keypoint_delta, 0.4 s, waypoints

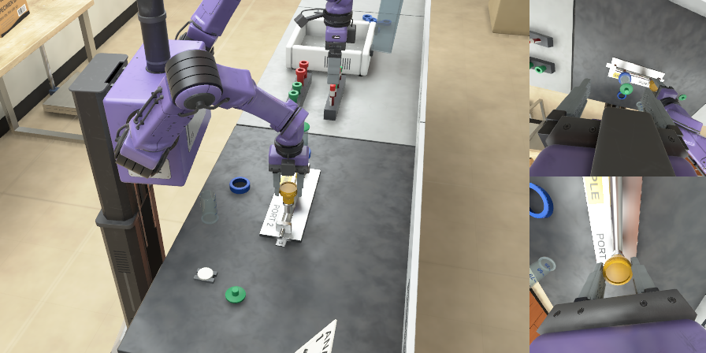R 46 909 1105, 0 100 0, 100 0 -9, 46. L 164 666 1285, 0 100 0, -13 0 -99, 94. Base. Camera 1016, -1 62 79, 100 2 0

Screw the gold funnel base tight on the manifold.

R501500499485500503515500499 L500500499 B500500500
